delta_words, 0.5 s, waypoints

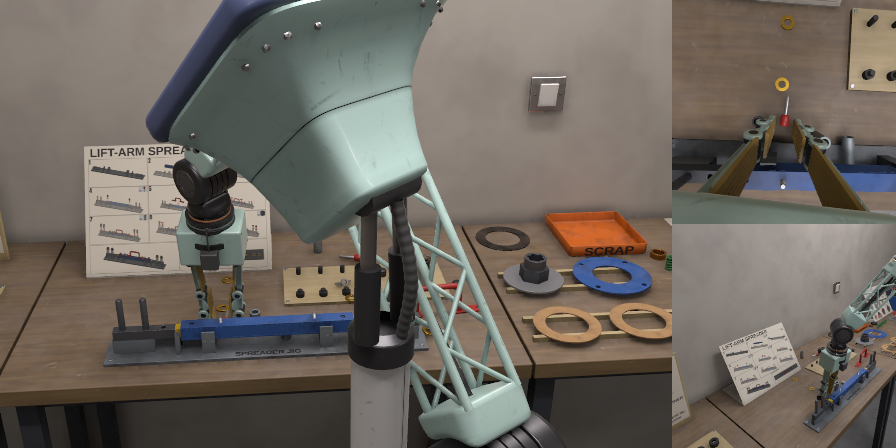R -231 848 1369, 1 98 18, 100 -1 -1, 34. Base. Camera 869, 0 42 91, 100 0 0

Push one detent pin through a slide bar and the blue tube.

R down 4 tipleft 1 close 34 B500500500
